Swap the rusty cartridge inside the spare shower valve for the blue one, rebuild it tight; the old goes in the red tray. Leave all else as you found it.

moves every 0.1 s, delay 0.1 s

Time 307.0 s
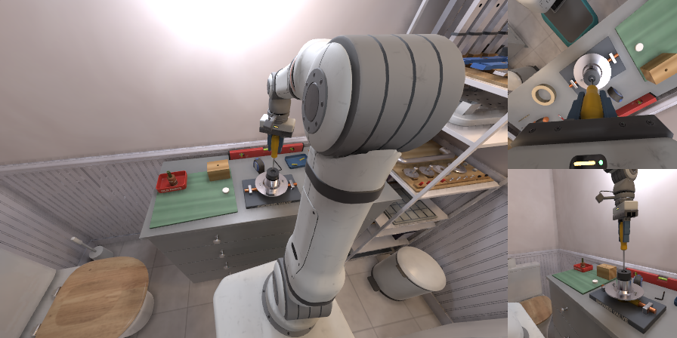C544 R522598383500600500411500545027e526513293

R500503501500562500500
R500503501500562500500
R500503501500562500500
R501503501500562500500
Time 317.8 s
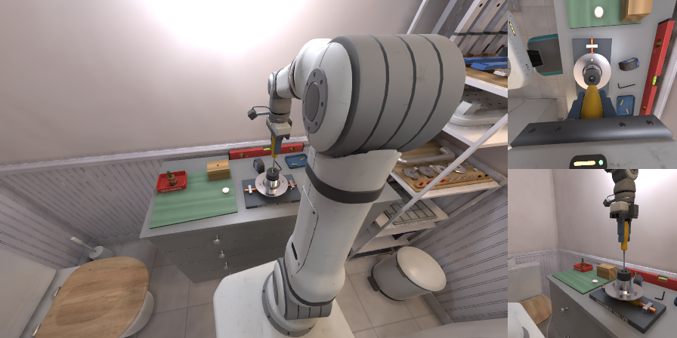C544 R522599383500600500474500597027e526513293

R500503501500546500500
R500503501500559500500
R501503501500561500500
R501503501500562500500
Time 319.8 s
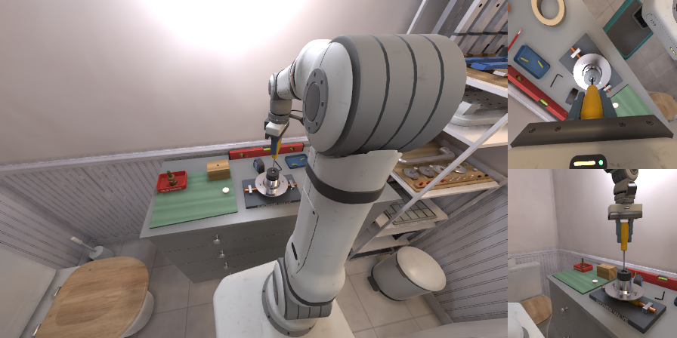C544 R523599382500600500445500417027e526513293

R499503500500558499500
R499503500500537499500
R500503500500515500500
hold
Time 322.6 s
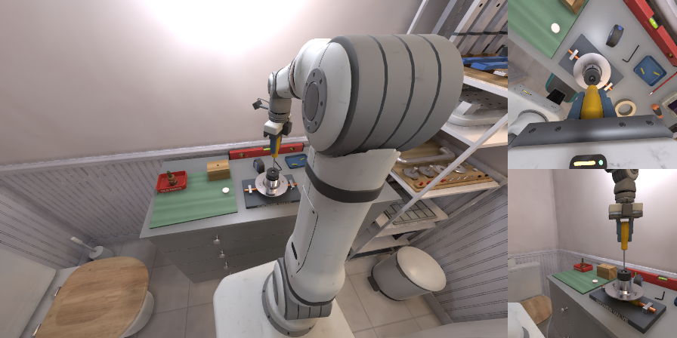C544 R522598383500600500546500589027e526513293

R499500499500444500500
R500502500500464500500
R500504500500489500500
R500504500500522500500
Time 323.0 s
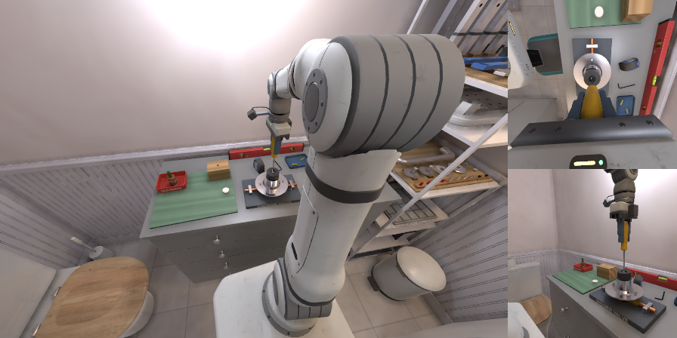C544 R522599383500600500474500597027e526513293

R500503501500546500500
R501503501500558500500
R501503501500561500500
R501503500500562500500
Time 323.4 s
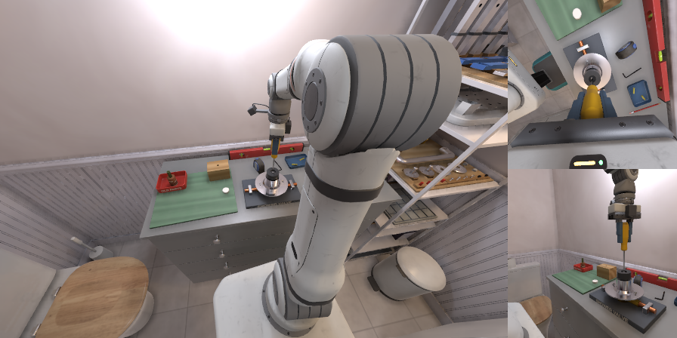C544 R522599383500600500525500597027e526513294

R501503500500562500500
R501503500500562500500
R501503500500561499500
R501503500500561499500
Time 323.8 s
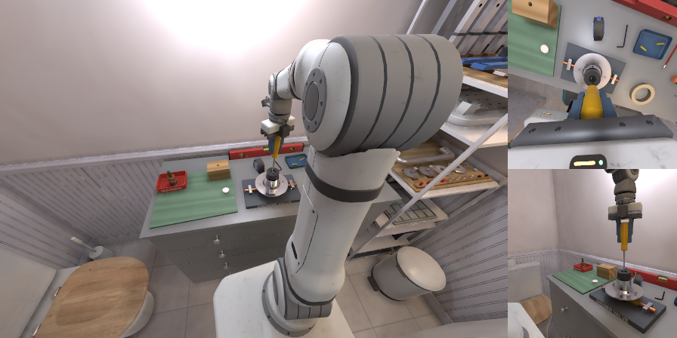C544 R523599383500600500590500543027e526513294

R501503500500562500500
R501503500500562500500
R501503500500562499500
R500503500500561499500
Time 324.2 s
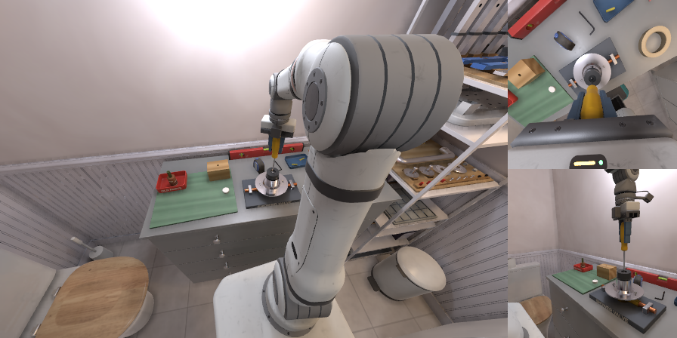C544 R523599383499600500591501459027e526513294

R500503499500561500500
R500503499500562500500
R500503499500562500500
R500503500500561499500
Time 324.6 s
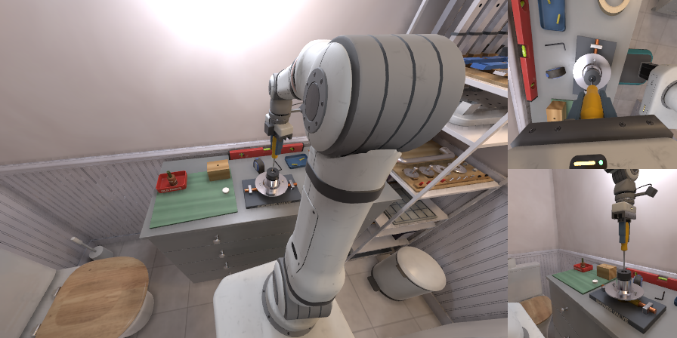C544 R523599383500600500528500404027e526513293

R500503500500561500500
R500503500500562500500
R500503500500562500500
R499503500500562499500
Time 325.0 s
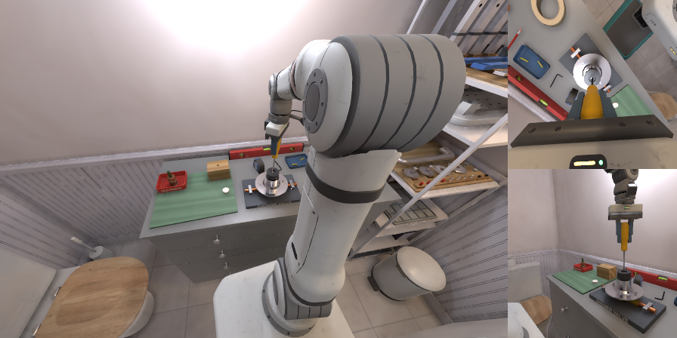C544 R523599382499600500445500417027e526513293

R499503500500558499500
R500503500500537500500
R500503500500515500500
hold
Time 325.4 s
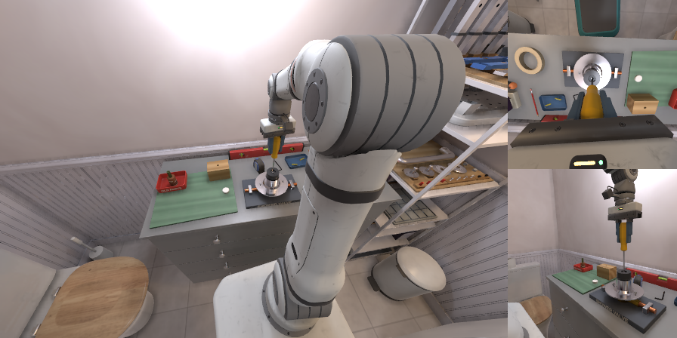C544 R522599382500600500403500476027e526513293

hold
R500500500
R500498500500497500500
R501497500500477500500
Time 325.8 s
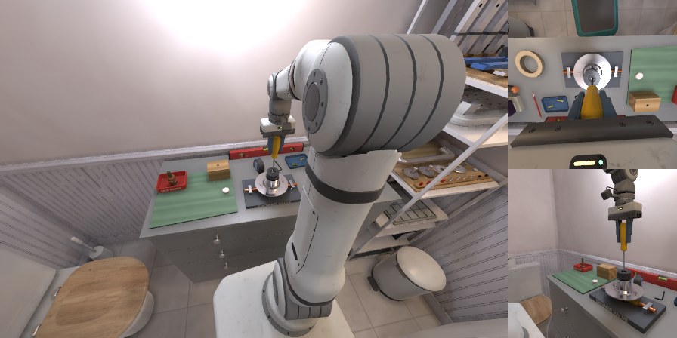C544 R522599382500600500402500478027e526513293

R501498500500454500500
R501499500500442500500
R500500500499440500500
R500499500499440500500
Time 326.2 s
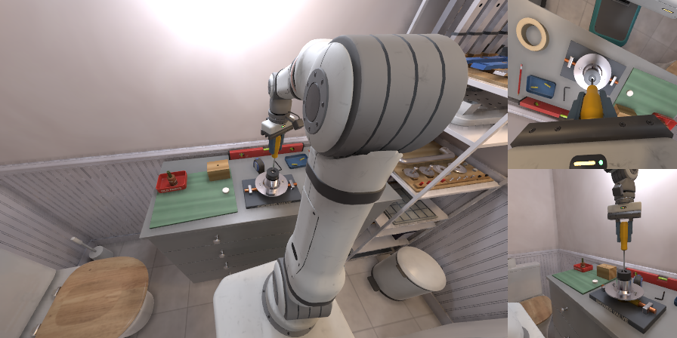C544 R523599382500600500428500431027e526513293

R501500501500440500500
R501500501500439501500
R501500500500439500500
R500500500500440500500
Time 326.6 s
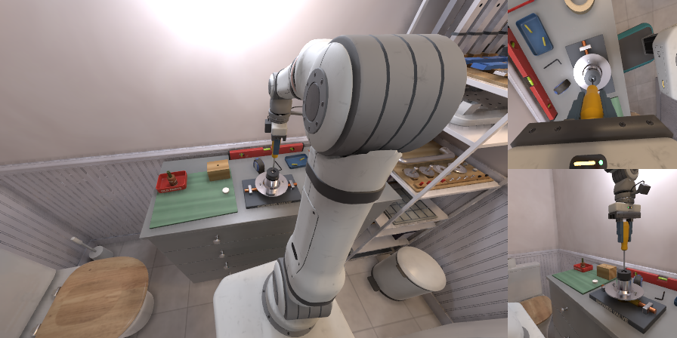C544 R523599383500600500506500400027e526513293

R499500500500440500500
R500499501499440500500
R500499501499439500500
R500500500500439500500
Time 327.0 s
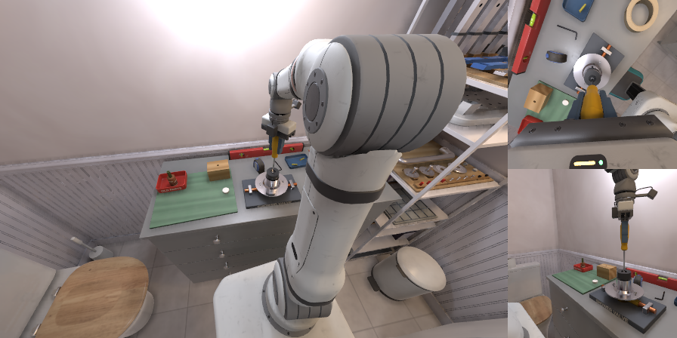C544 R523598383500600500580500440027e526513293

R500500500500440500500
R499500500500440500500
R499500501500440500500
R499500500500439500500
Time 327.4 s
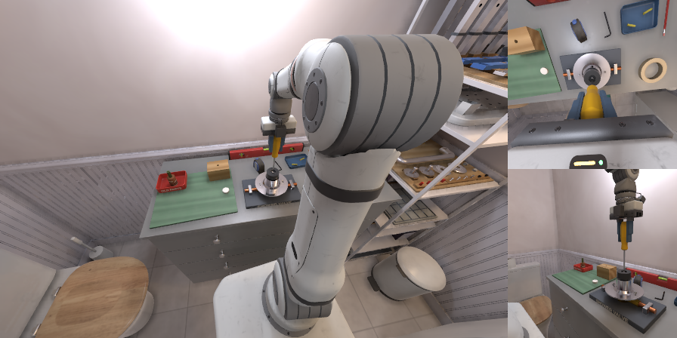C544 R523598383500600500597500522027e526513294

R500499499500439500500
R500499499500440500500
R499500500500440500500
R499500500500440500500
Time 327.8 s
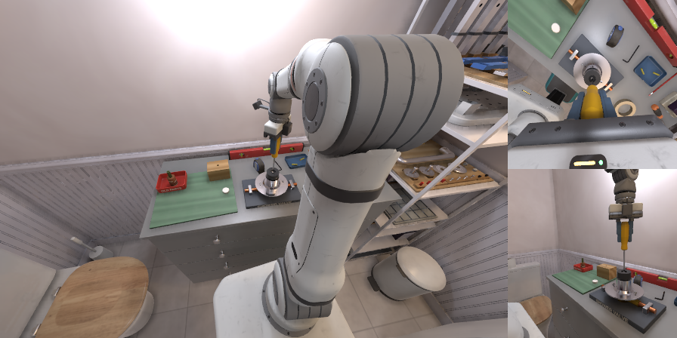C544 R522598383500600500546500589027e526513293

R500500499500443500500
R500502499500464500500
R500504500500490500500
R500503501500521500500
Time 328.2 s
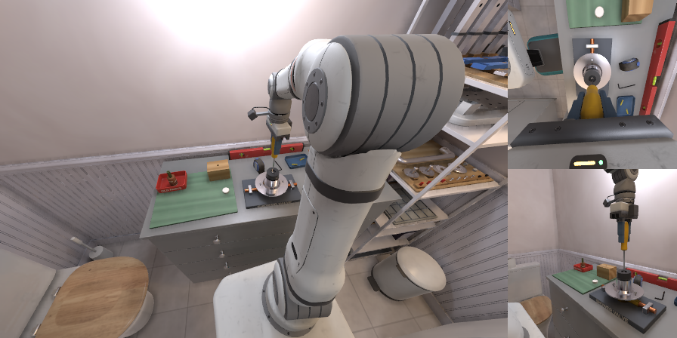C544 R522599383500600500474500597027e526513293

R500502501500546500500
R501502501500559500500
R501503501500561500500
R501502500500561500500
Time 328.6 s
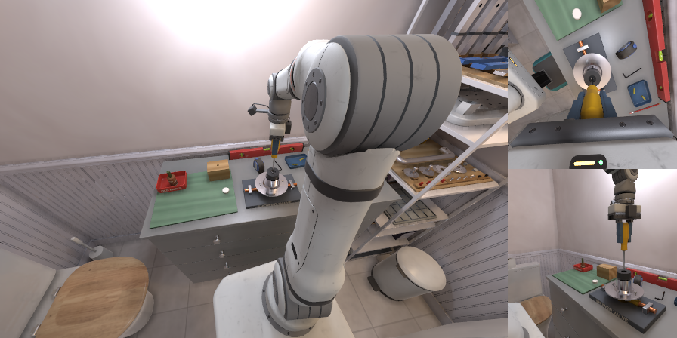C544 R522599383500600500525500597027e526513294

R501502500500562499500
R501502500500562499500
R501503500500561499500
R501502500500561500500
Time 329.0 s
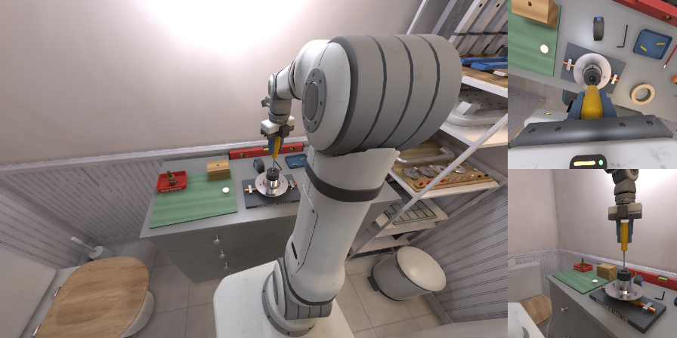C544 R522599383500600500590500543027e526513294

R501502500500562500500
R501502500500562500500
R501502499500562499500
R500502499500562499500
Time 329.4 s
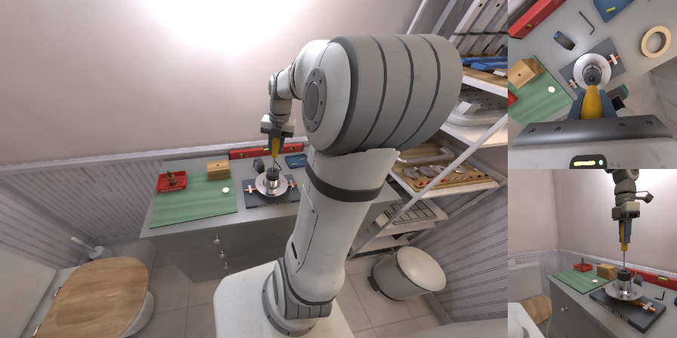C544 R523599383500600500591500459027e526513294

R500502499500561499500
R500502499500561500500
R501502499500562500500
R500503499500562500500
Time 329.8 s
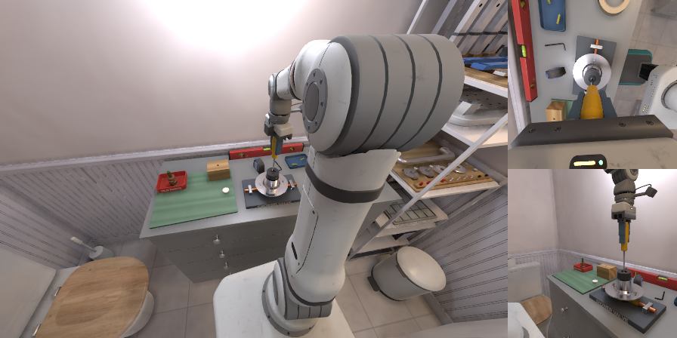C544 R523599383500600500528500404027e526513293

R500503500500561500500
R500503500500561500500
R500502500500562500500
R499503500500562500500
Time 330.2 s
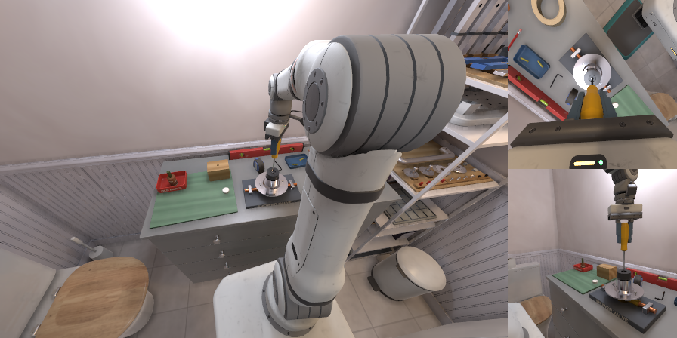C544 R523599382500600500445500417027e526513293

R499502500500558499500
R499500500500537500500
R500498500500512500500
R501497500500482500500
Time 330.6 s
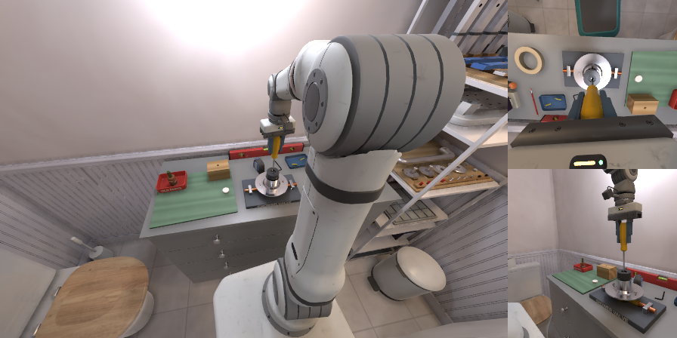C544 R522599382500600500403500476027e526513293

R501498500500458500500
R501499500500447500500
R500500500500445500500
R500499500500444500500
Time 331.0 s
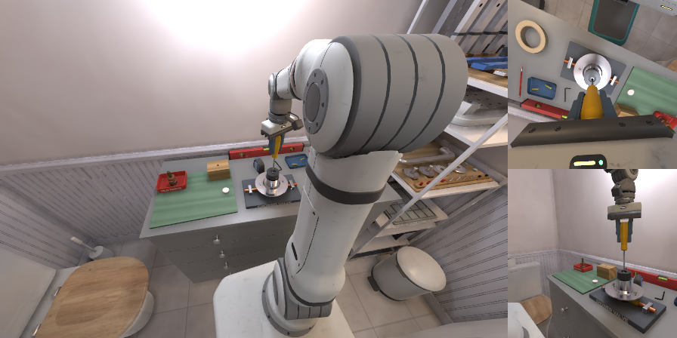C544 R523599382500600500425500434027e526513293

R500499500499444500500
R501500501499444500500
R501500501500444500500
R500500500500444500500
